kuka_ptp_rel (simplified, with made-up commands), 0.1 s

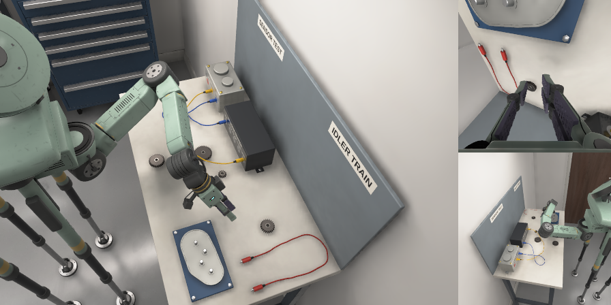R joints -26 109 74 127 97 74 71, 592 -333 90, 41 -39 -82, 7 92 -39, 27. Torso joints 595. Base. Camera 359 -754 1073, 27 52 -81, 91 -42 4

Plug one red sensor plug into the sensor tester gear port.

PTP_REL {A1 -0.01, A2 -0.05, A3 0.06, A4 -0.04, A5 0.02, A6 -0.04, A7 0.06}
SET_base({forward 4.2, left -11.8, turn_left -1.52})
